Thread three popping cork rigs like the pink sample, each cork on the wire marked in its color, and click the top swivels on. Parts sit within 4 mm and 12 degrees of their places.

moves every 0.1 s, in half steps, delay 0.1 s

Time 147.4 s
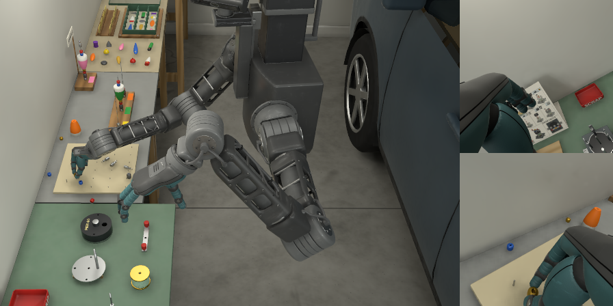C540 R380831611471594481447500585003t515533624i516558625m506544570r490540562e477792655 L470709451500600501599499516096t515512623i521394624m504394625r487393622e553728453

R562482590
R562486592
R558486593
R550482596e551496588
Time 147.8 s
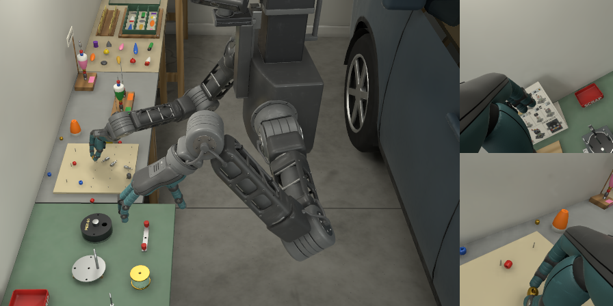C540 R393827630471594481447500585003t515533624i516558625m506544570r490540562e488797674 L470709452500600501599499516096t515512623i521394624m504394625r487393622e553728453

R545478598e549488589
R541476600e549482587
R539474601e552476582
R535472601e551468578
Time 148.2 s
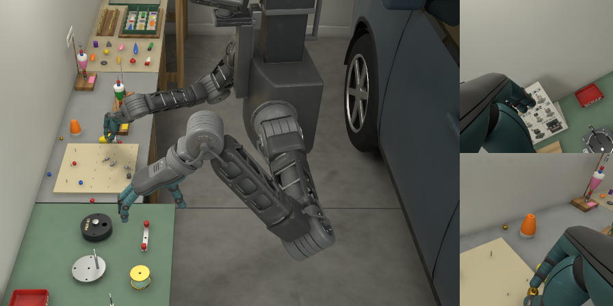C540 R402822651471594481447500585003t515533624i516558625m506544570r490540562e499795693 L470709452500600501599499516096t515512623i521394624m504394625r487393622e553728453

R531472602e551462576
R529472602
R527468603
R525466603
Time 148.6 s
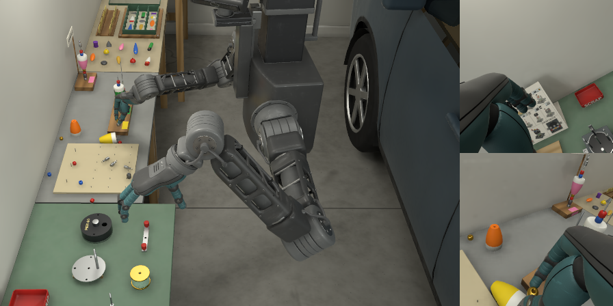C540 R408816672471594481447501585003t515533624i516558625m506544570r490540562e510788709 L470709452500600501599499516096t515512623i521394624m504394625r487393622e553728453

R521466604
R521468604e552448551
R519466604t501503500i500498500r500501499e550452541
R517466605e550462527
